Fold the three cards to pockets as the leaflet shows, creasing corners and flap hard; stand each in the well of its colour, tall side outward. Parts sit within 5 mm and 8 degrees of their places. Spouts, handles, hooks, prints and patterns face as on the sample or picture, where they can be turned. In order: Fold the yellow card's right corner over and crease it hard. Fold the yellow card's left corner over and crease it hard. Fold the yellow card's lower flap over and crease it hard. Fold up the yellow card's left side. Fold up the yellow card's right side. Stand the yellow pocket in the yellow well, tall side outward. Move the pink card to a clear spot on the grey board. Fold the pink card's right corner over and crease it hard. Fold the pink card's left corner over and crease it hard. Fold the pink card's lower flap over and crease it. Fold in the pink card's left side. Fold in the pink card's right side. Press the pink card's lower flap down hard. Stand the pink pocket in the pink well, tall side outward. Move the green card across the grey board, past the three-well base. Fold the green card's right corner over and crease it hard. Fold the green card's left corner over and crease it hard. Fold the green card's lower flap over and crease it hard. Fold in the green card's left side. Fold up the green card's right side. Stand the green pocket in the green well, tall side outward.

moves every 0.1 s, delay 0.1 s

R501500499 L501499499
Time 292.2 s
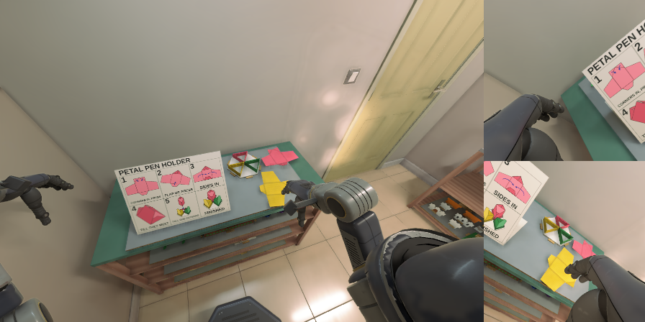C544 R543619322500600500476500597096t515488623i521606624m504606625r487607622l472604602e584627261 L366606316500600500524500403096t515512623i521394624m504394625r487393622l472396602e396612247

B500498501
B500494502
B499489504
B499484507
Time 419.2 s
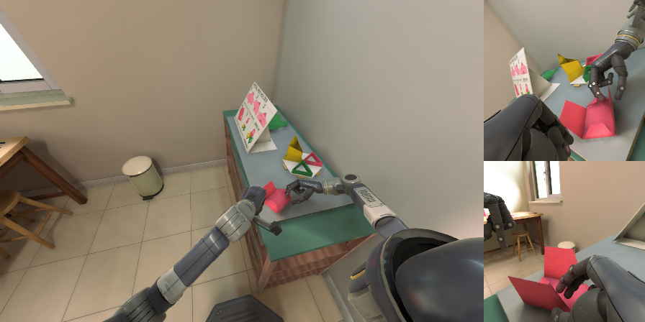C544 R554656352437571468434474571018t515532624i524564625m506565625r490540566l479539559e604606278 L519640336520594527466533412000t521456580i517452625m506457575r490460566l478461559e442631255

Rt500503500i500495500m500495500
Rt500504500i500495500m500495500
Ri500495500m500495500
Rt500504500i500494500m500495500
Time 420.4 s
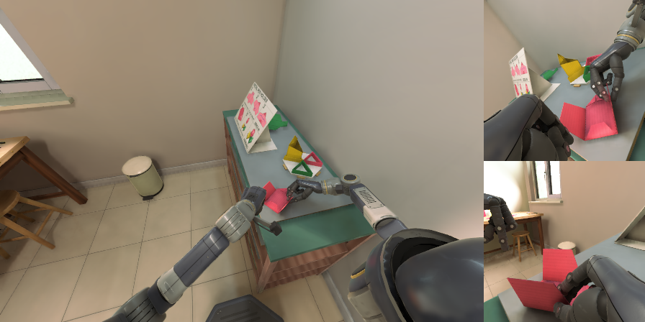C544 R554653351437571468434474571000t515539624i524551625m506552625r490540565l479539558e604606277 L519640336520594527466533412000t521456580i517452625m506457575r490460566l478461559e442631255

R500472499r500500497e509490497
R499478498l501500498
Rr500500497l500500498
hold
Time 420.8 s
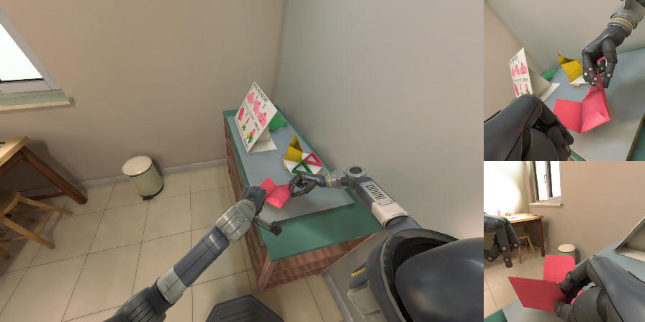C544 R554643351437571468434474571000t515540623i524551625m506552625r490540562l479539555e608602276 L519639336520594527466533412000t521456580i517452625m506457575r490460566l478461559e442631255

Rr500500497l500500498
R499499499
Rr500501498l500501498
hold
R499498499
Rr499501499l500501499
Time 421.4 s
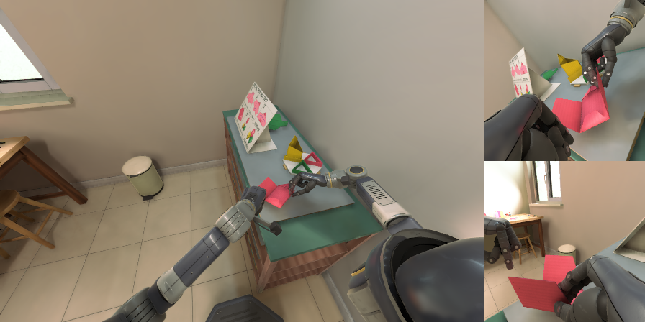C544 R554643351437571468434474571000t515540623i524551625m506552625r490540558l479540552e608602276 L519639336520594527466533412000t521456580i517452625m506457575r490460566l478461559e442631255

hold
hold
Rr500502499l500501499 B500500502
B498497512
B495493529
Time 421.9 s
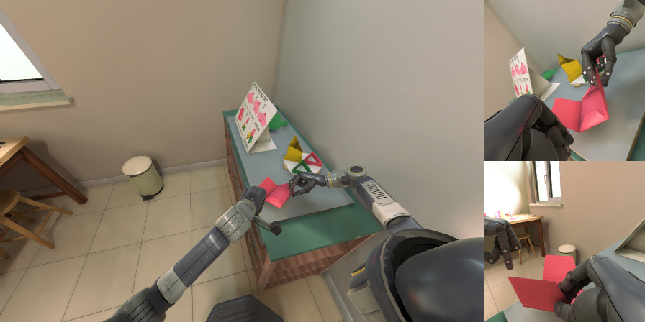C544 R554642351437571468434474571000t515540623i524551625m506552625r490541557l478541551e608602276 L519639336520594527466533412000t521456580i517452625m506457575r490460566l478461559e442631255

R500499498 B492488545
B491486555
B490485558
B491486553
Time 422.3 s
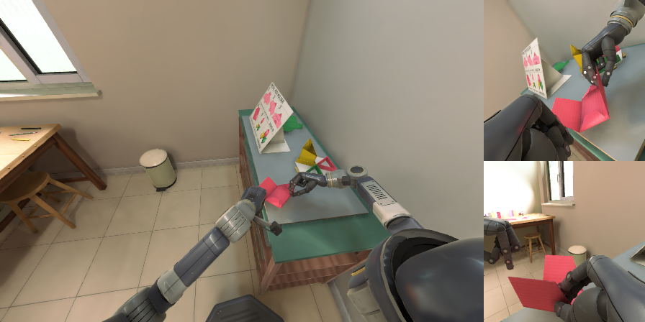C544 R554642351437571468434474571000t515540623i524551625m506552625r490543556l478542551e608602275 L519639336520594527466533412000t521456580i517452625m506457575r490460566l478461559e442631255

B493489541
B496494523
hold
hold
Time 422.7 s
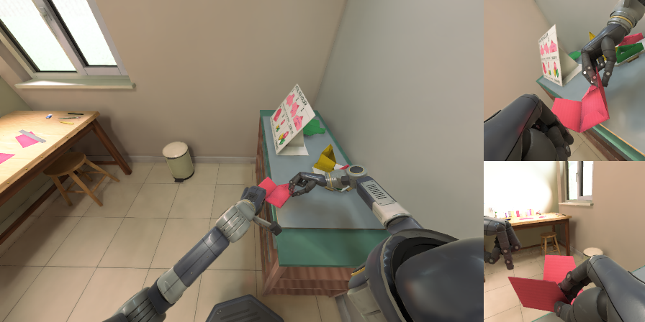C544 R553643351437571468434474571000t515540623i524551625m506552625r490543556l478542551e608602276 L519639336520594527466533412000t521456580i517452625m506457575r490460566l478461559e441631255

hold
hold
hold
R512491502504503495500
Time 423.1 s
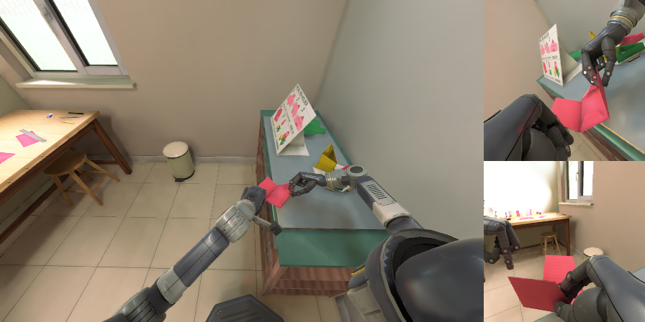C544 R554642351437571468434474571000t515540623i524551625m506552625r490543556l478542551e608602275 L519639336521594527466533412000t521456580i517452625m506457575r490460566l478461559e442631255

R525483505507506489500
R533479506508506487500i497491497
R536478508507506487500e515477492
R538477509507506487500e515475493
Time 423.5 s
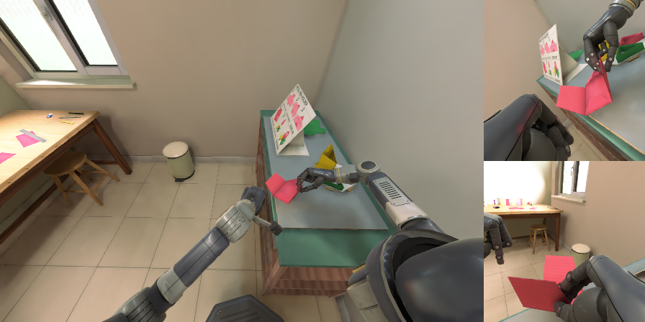C544 R563637354445581478436476573000t515540623i524551625m506552625r490543556l478542551e612598271 L519639336520594527466533412000t521456580i517452625m506457575r490460566l478461559e442631255

R538477509507506487500e512478493
R538478509507507487500e510479494
R538479509506507487500e509479495
R538480509506506487500e508479496
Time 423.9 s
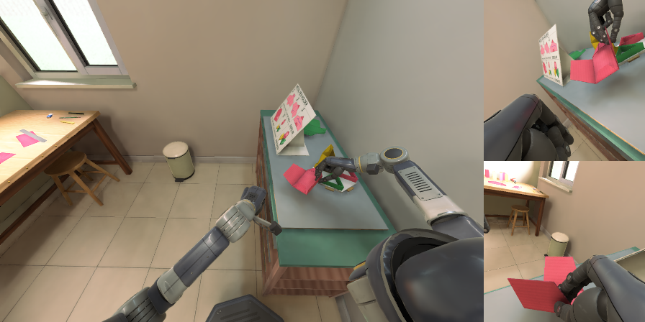C544 R581628359461592492439481577000t515540623i523551626m506552625r490543556l478542551e618587268 L519639336521594527466533412000t521456580i517452625m506457575r490460566l478461559e441631255

R538480509506506486500
R539480509506506486500
R539481509506506486500
R539483510505507486500e504481501
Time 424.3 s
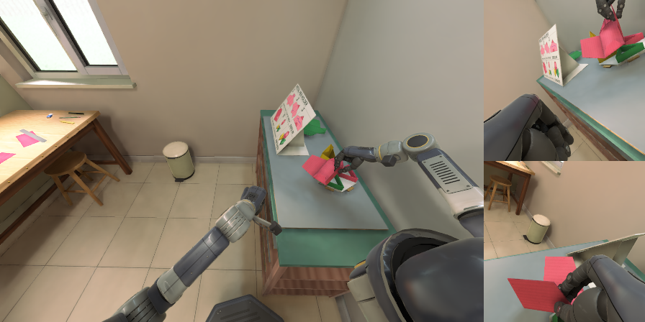C544 R600619364481598503443486581000t515540623i523551625m506552625r490543556l478542551e621578266 L519639336520594527466533412000t521456580i517452625m506457575r490460566l478461559e441631255

R539484510505507486500e503482501
R540487510504506486500e502483505
R540490510504506485500
R540495511504506485500
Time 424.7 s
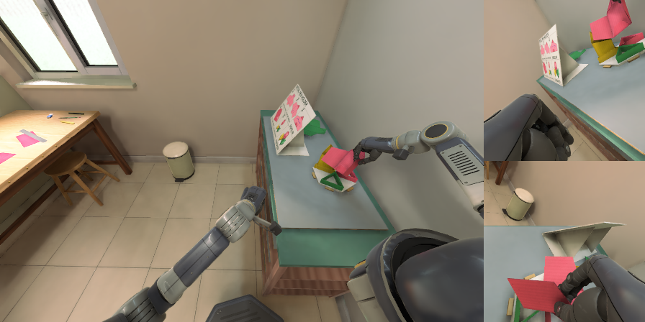C544 R619613370503599511449492586000t515540623i523551625m506552625r490543556l478542551e622571267 L519639336520594527466533412000t521456580i517452625m506457575r490460566l478461559e441631255

R538501511504506485500
R527511507503507485500e500497502
R513517503503506487500e501498497
R503511500503503492500e501500497
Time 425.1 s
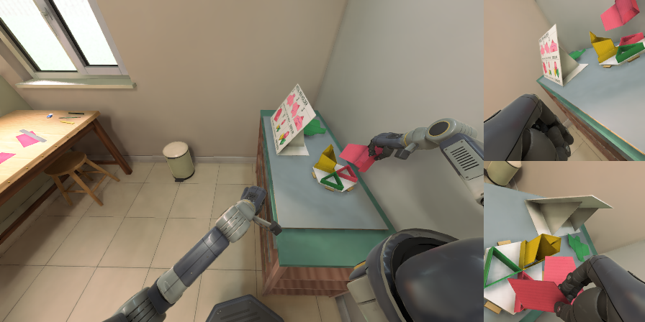C544 R636614374526595515457498590000t515540623i523551625m506552625r490543556l478542551e622568268 L519639336520594527466533412000t521456580i517452625m506457575r490460566l478461559e441631255

R499503498501501497500e500502498
hold
hold
R499512499501500501500
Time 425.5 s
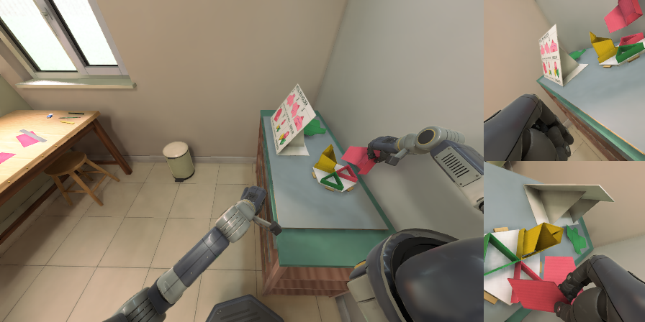C544 R637617375534593516459499591000t515540623i523551625m506552625r490543556l478542551e623568267 L519639336521594527466533412000t521456580i517452625m506457575r490460566l478461559e441631255

R499524498502499503500
R500524498
R500519498
R498514498
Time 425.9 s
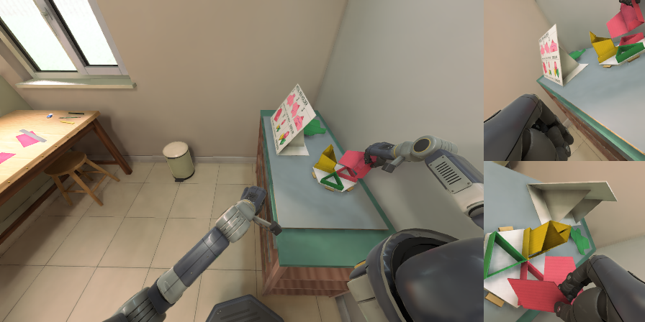C544 R637625375531593518459496591000t515540623i523551625m506552625r490543556l478542551e622574267 L519639336520594527466533412000t521456580i517452625m506457575r490460566l478461559e441631255

R498510499e499503503
R498507503498504498500
R498505507496510496500
R497503511495513495500
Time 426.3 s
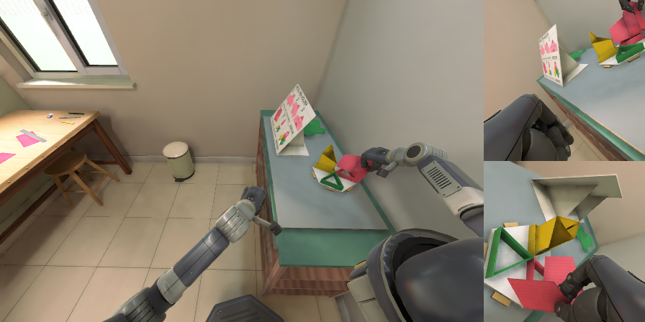C544 R637631375532593515461498592000t515540623i523551625m506552625r490543556l478542551e621576268 L519639336520594527466533412000t521456580i517452625m506457575r490460566l478461559e441631255

R496502512494515494500
R496501512495516493500
R497501512495516493500
R498502512495516493500
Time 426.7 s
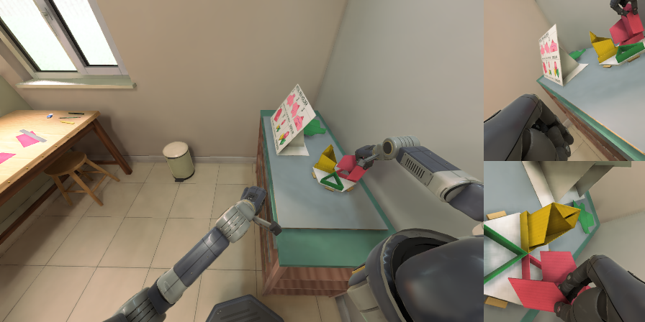C544 R636633380542591500482509598000t515540624i523551626m506552624r490543556l478542551e620568279 L519640336520594527466533412000t521456580i517452625m506457575r490460566l478461559e441631254

R498502512496516492500
R498502512496516492500e481494536
R498502512497517493500
R499501511497517493500t502515495i498491496m500494498
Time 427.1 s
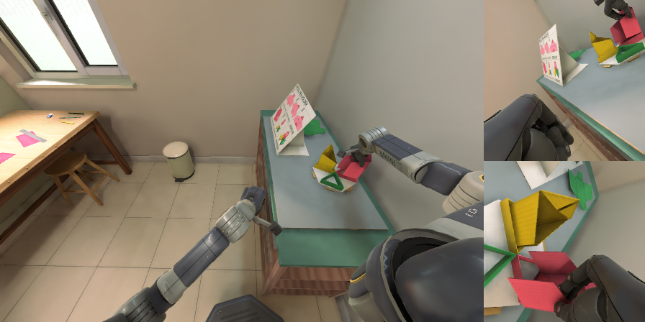C544 R636634385550585481508517598000t515540624i523551625m506552624r490543556l478542551e613565293 L519639336520594527466533412000t521456580i517452625m506457575r490460566l478461559e441631254

R500503510497516492500
R500503511497516492500
R500503510498515493500
R499502505500511494500
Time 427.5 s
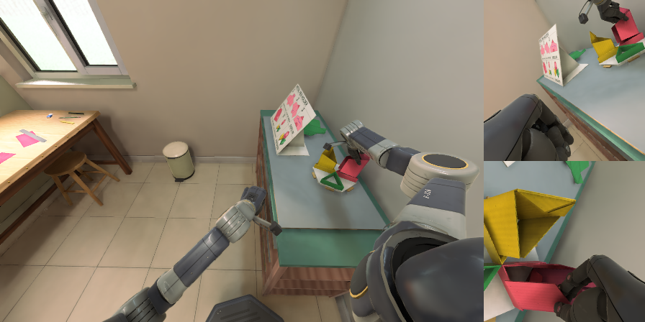C544 R637635390552578464535519592000t515540624i524550625m506552626r490543556l478542551e600567309 L519639335520594527466533412000t521456580i517452625m506457575r490460566l478461559e441631254

R499501500502507496500
R500499498502503498500
Rt503515494m499492495
hold
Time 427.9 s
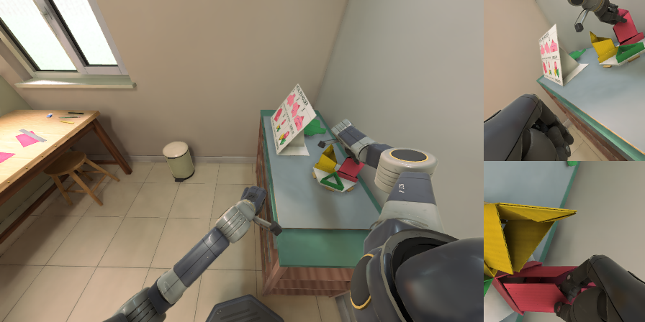C544 R637636391552575459547515587000t515540624i524550625m506553626r490543556l478542551e593570314 L519639335520594527466533412000t521456580i517452625m506457575r490460566l478461559e442631254

hold
hold
hold
R498499498503501497500
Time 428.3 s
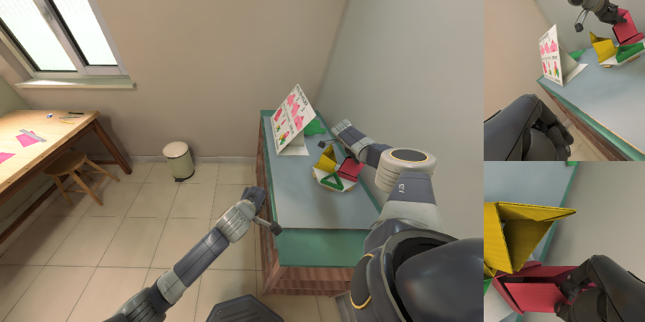C544 R637636392552575459547515587000t515540624i524550625m506552625r490543556l478542551e593570314 L519639335520594527466533412000t521456580i517452625m506457575r490460566l478461559e442631254

R497499498506501495500
R498500496508501496500
R498502493509501498500
R495505491509501496500e511496490
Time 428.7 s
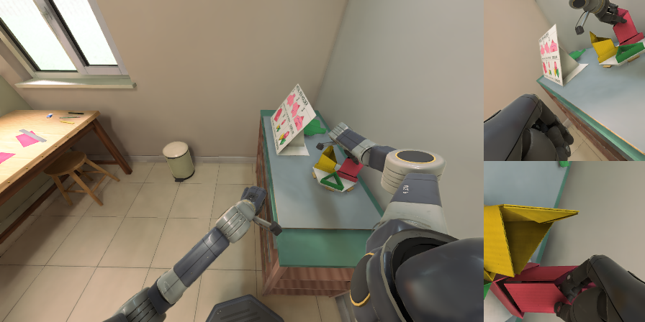C544 R636636391555575464549506587000t515540624i524550625m506552625r490543556l478542551e596569312 L519639335521594527466533412000t521456580i517452625m506457575r490460566l478461559e442631254

R492509490509501492500
R490513490508499488500
R490515492506498487500
R493509495504499491500
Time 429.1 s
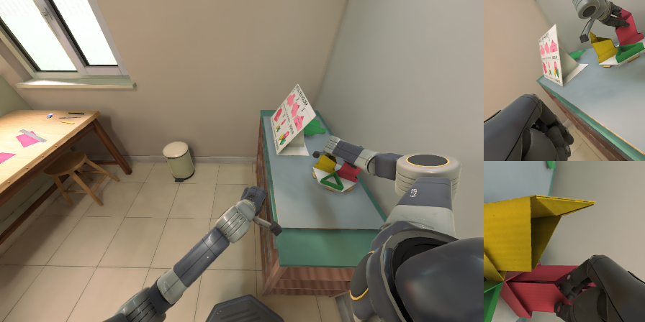C544 R634641388564572474548489587000t515540624i524550625m506552625r490543556l478542551e600569308 L519639335520594527466533412000t521456580i517452625m506457575r490460566l478461559e442631254

hold
hold
hold
hold
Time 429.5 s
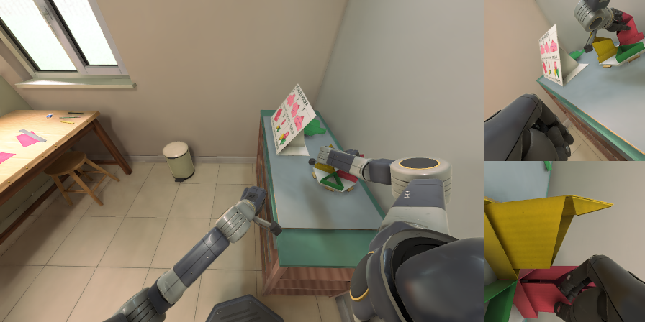C544 R633643387570568477546482587000t515540624i524550625m506552625r490543556l478542551e599571309 L519640335520594527466533412000t521456580i517452625m506457575r490460566l478461559e442631254

Rt502508497i499496498m500496498
Rt499500500i500499500m500499500
Rt500499500i500502500m500502500
Rt500497500i500503500m500503500
Rt500497500i501506501m500504500
Rt500494500i500509500m500506500r500499502l500499501
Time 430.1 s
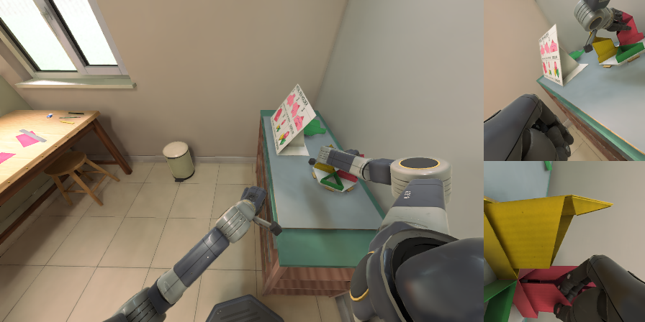C544 R633643387570568477546482587001t515538624i524552625m506554625r490543556l478542551e599571309 L519639335520594527466533412000t521456580i517452625m506457575r490460566l478461559e442631254

R499499499t500496500m500506500r500497503l501498505
Rr500498506l500499504
Rr500499504l501498504
Rr500500503l501499504
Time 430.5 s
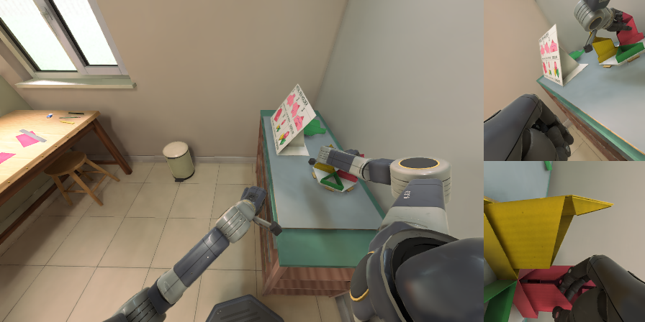C544 R633643387570568477546482587013t515533624i524561625m506561625r490540559l478540554e599571309 L519639335520594527466533412000t521456580i517452625m506457575r490460566l478461559e442631254

R499497499r500500502l501499504
R498494499r500500502
R495489500r500500502l500500502
R492483501r500500502
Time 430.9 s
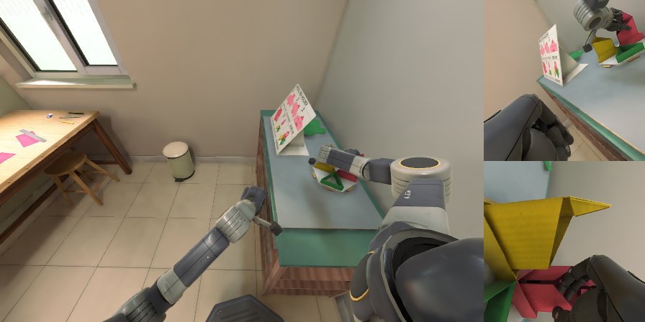C544 R632642387570568477546482587014t515533624i524561625m506561625r490540563l479539558e599571309 L519639335520594527466533412000t521456580i517452625m506457575r490460566l478461559e442631254

R489476502r500500502e499485503
R486470503e498482504
R487474503r500500501e498487503
R493487501e498494502
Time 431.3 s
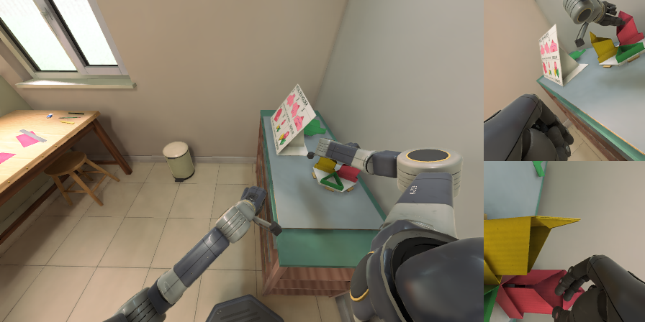C544 R628632389570568477546482587014t515533624i524561625m506561625r490540565l479539559e600565310 L519640335520594527466533412000t521456580i517452625m506457575r490460566l478461559e442631254

hold
hold
hold
R498491499501492500500
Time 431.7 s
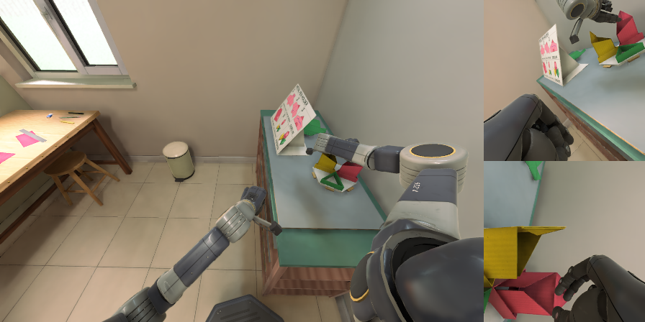C544 R626629389570568477546482587014t515533624i524561625m506561625r490540566l479539559e599563310 L519639335520594527466533412000t521456580i517452625m506457575r490460566l478461559e442631254

R497484499502484499500
R503480497502482499500
R508480498502482499500
R514483499503481499500e519483473
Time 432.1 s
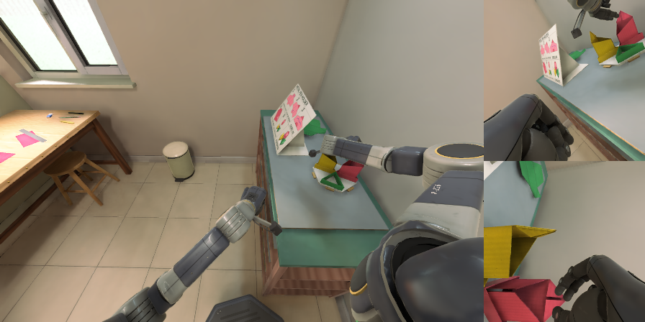C544 R627624390573568492529480594014t515533624i524561625m506561625r490540566l479539559e606557303 L519639335521594527466533412000t521456580i517452625m506457575r490460566l478461559e442631254

R518487499503481500500
R520490498502482500500
R522492498502482499500
R523495497503481500500
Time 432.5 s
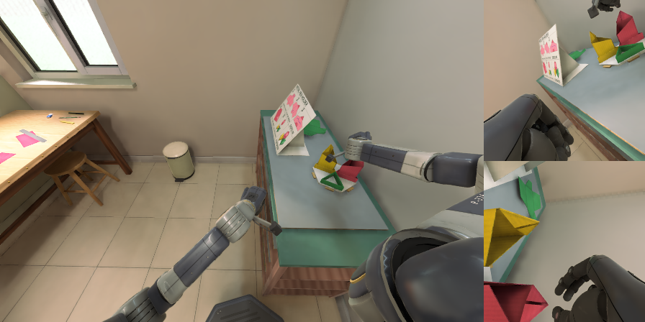C544 R634618391573567515501476597014t515533624i524561625m506561625r490540566l479539559e614551290 L519640336521594527466533412000t521456580i517452625m506457575r490460566l478461559e442631254

R523496497503481500500
R523498498503481500500
R523498498503481501500
R519500497502481501500
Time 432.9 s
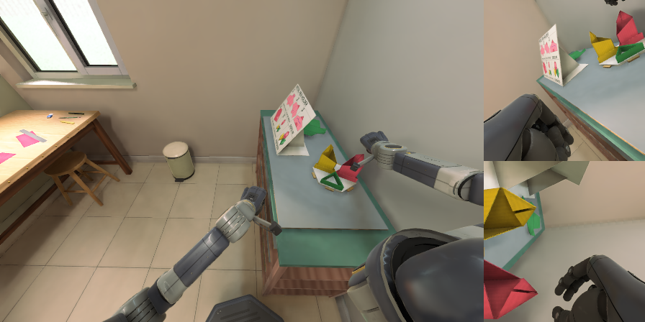C544 R644617392565565538473473592014t515533624i524561625m506561625r490540566l479539559e620555277 L519639336521594527466533412000t521456580i517452625m506457575r490460566l478461559e441631255

R514500497502483500500
R507500497502489500500
hold
hold
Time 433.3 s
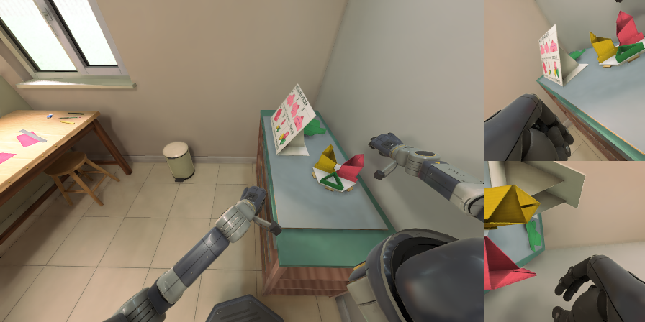C544 R651617391554564554452470583014t515533624i524561625m506561625r490540566l479539559e622565270 L519640336520594527466533412000t521456580i517452625m506457575r490460566l478461559e441631255

hold
hold
hold
B502503499
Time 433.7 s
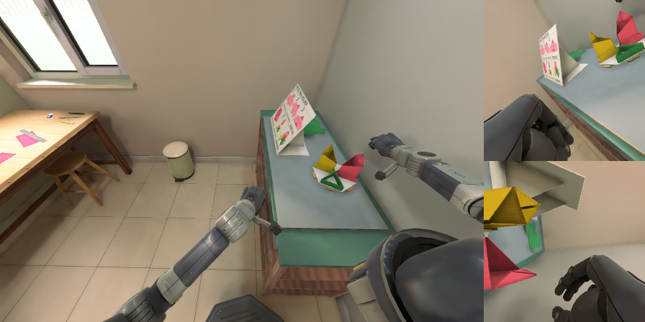C544 R651617391554564555452470582014t515533624i524561625m506561625r490540566l479539559e622566270 L519640336521594527466533412000t521456580i517452625m506457575r490460566l478461559e441631255

B509510495
B519521489
B527531485
R494497502 B533538482
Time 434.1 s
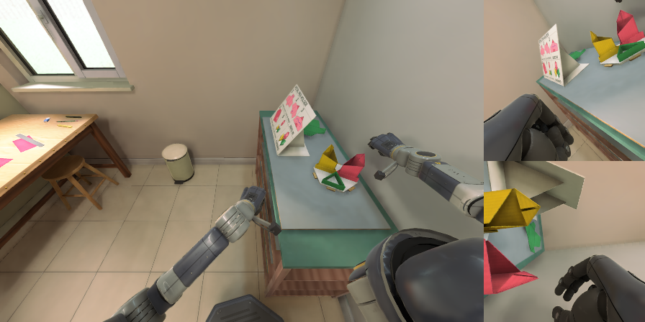C544 R649617392553564555452470582014t515533624i524561625m506561625r490540566l479539559e622566271 L518639336520594528466533412000t521456580i517452625m506457575r490460566l478461559e441631254

B538542480
B539543478
B537541479
B532536482
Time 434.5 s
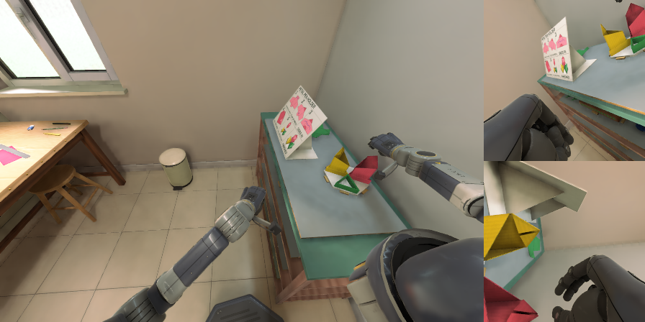C544 R651617391554564554452470583014t515533624i524561625m506561625r490540566l479539559e625565270 L519640336521594527466533412000t521456580i517452625m506457575r490460566l478461559e445631252

B525529486
B516519490
B507508496
B504501499
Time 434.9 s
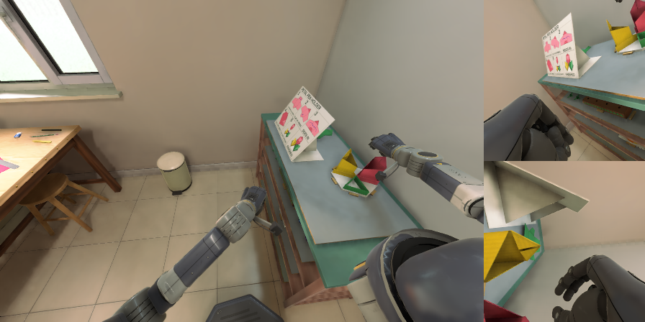C544 R652616391554564554452470583014t515533624i524561625m506561625r490540566l479539559e625566269 L520639335521594527466533412000t521456580i517452625m506457575r490460566l478461559e444631254

B506499499
B512499498
B519499498
B525499498
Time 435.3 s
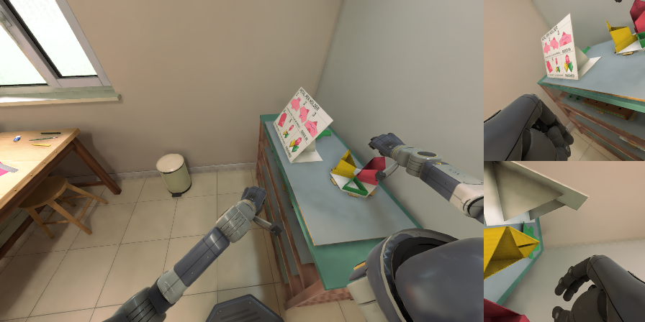C544 R650617392553564555452470582014t515533624i524561625m506561625r490540566l479539559e621566271 L519639336520594528466533412000t521456580i517452625m506457575r490460566l478461559e441631255

B530499497
B535499495
B540499494
B543498494
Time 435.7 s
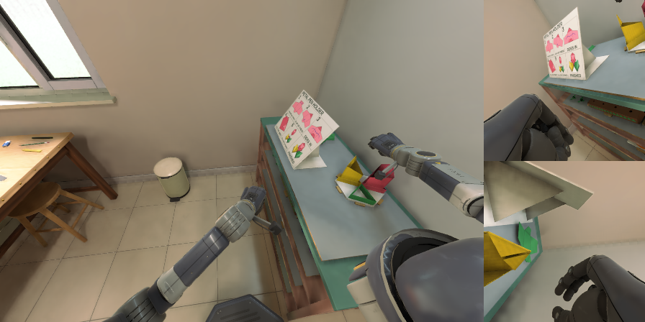C544 R650617392554564555452470582014t515533624i524561625m506561625r490540566l479539559e622566269 L519639336520594527466533412000t521456580i517452625m506457575r490460566l478461559e442631253

B547498495
B551497494
B554497493
B557497493
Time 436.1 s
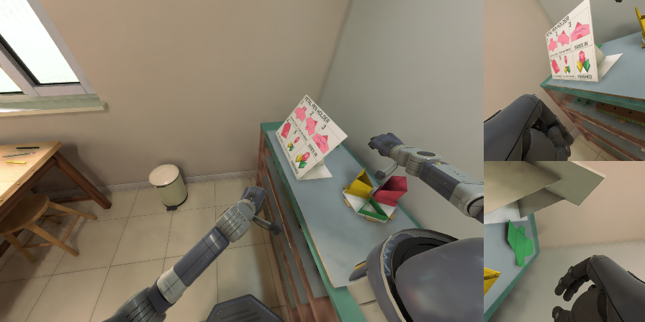C544 R651617392554564555452470582014t515533624i524561625m506561625r490540566l479539559e623566268 L519639336521594527466533412000t521456580i517452625m506457575r490460566l478461559e442631252

B559497493
B560497492
B561497492
B562497493
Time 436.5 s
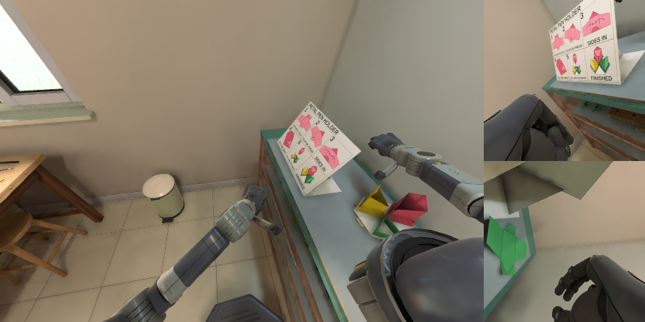C544 R650617391554564555452470582014t515533624i524561625m506561625r490540566l479539559e623566267 L519640336520594527466533412000t521456580i517452625m506457575r490460566l478461559e442631251

B562497493
B561497492
B560497492
B559497493
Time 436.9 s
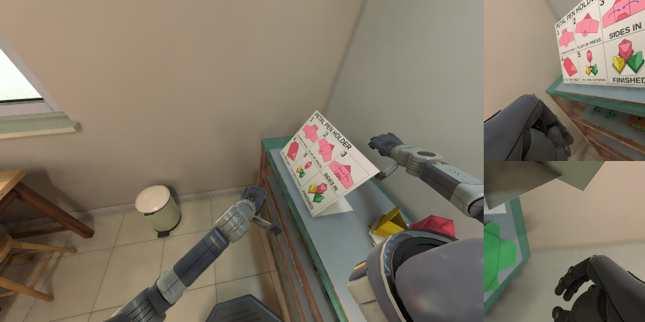C544 R651617391554564555452470583014t515533624i524561625m506561625r490540566l479539559e623566267 L519640336521594527466533412000t521456580i517452625m506457575r490460566l478461559e442631251

B557497493
B554497493
B550498494
B547498494
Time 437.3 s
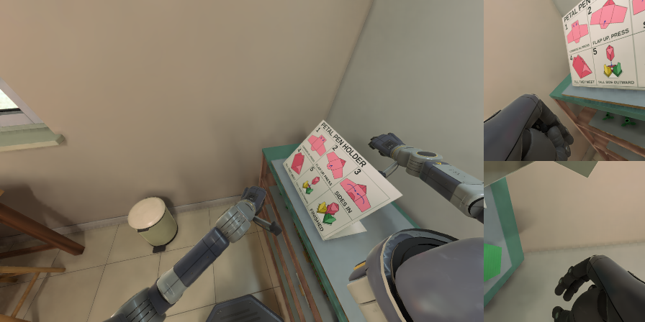C544 R651617391554564554452470583014t515533624i524561625m506561625r490540566l479539559e623566267 L519640335520594527466533412000t521456580i517452625m506457575r490460566l478461559e442631251

B543498494
B539498495
B534499496
B529499497
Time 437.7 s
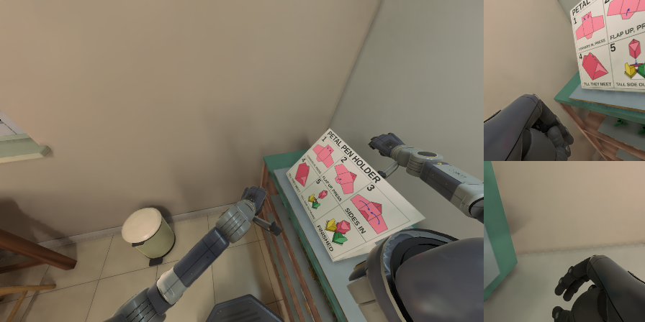C544 R651617391554564555452470583014t515533624i524561625m506561625r490540566l479539559e623565268 L519640335521594527466533412000t521456580i517452625m506457575r490460566l478461559e442631252

B523499497
B518499498
B512499498
B507499499
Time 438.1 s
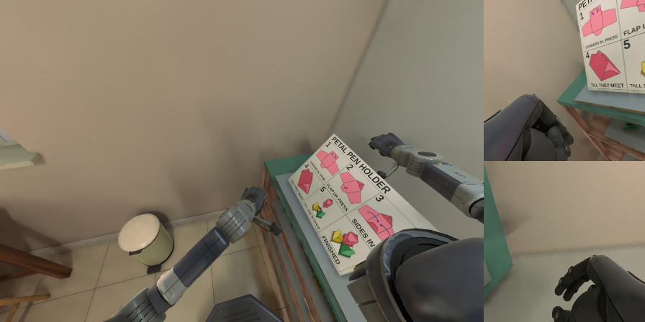C544 R651617391554564555452470583014t515533624i524561625m506561625r490540566l479539559e623565269 L519639335521594527466533412000t521456580i517452625m506457575r490460566l478461559e442631253

hold
hold
hold
hold
